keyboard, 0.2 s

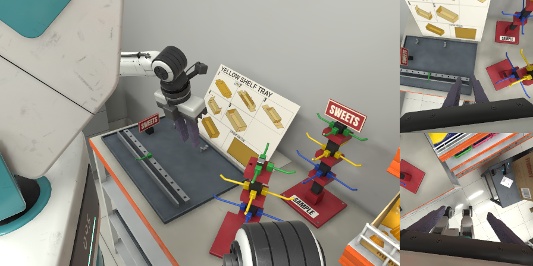R 72 486 143, 0 100 0, -1 0 -100, 128. L -7 508 682, 19 96 22, 78 -1 -62, 30. Base. Camera 763, 2 58 82, 100 -4 0

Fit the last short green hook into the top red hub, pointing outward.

L> a33 f29 w38 i1 e3 l1
